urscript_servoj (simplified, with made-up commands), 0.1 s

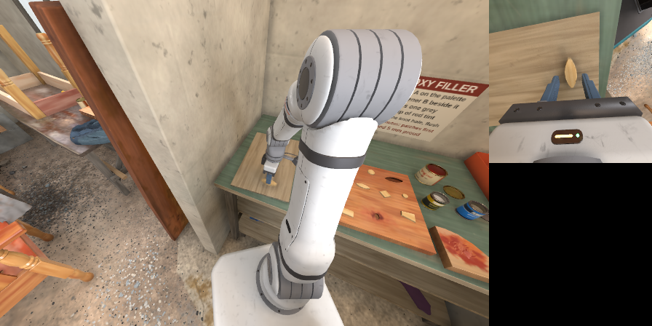R joints 11 11 132 0 38 -66, 418 -71 57, -1 0 -100, -81 58 1, 44. Torso joints 415. Base. Camera 2 134 627, 67 -14 -73, -21 -98 0
servoj([0.1968, 0.1888, 2.3007, -0.0010, 0.6583, -1.1459])
rq_move(153)
set_torso([0.415])
set_base([0.000, 0.000, 0.0000])

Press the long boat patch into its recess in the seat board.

servoj([0.1948, 0.1913, 2.3018, 0.0091, 0.6542, -1.1515])
